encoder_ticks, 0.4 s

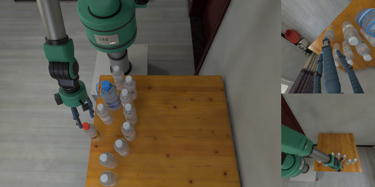R joints 3 23 5 122 1 12 89, 692 -35 275, 31 -1 -95, -95 5 -31, 66. Torso joints 152. Camera 959 269 1124, -42 -5 -91, -3 100 -4
2084,2306,2110,3432,2056,2184,3065,66,152

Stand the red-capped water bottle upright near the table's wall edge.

2082,2347,2126,3406,2024,2155,3096,51,152
